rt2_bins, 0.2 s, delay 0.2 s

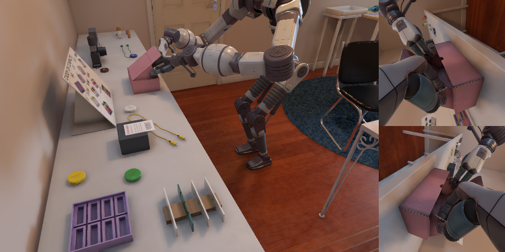R 801 -97 928, 92 -1 -39, 0 100 -1, 4, tips 21 46 151, 29 71 153, 6 70 153. L 804 107 928, 92 1 -39, -1 100 0, 0, tips 21 -51 151, 28 -69 153, 6 -69 152. Base. Camera 981 1407 1448, -23 -79 -56, -95 30 -2

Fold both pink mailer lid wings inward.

0 119 103 136 141 144 122 249 128 127 129 128 129 128 128 130 128 128 128 128 128 128 128 255 128 128 128 128 128 128 128 128 128 128 128 128
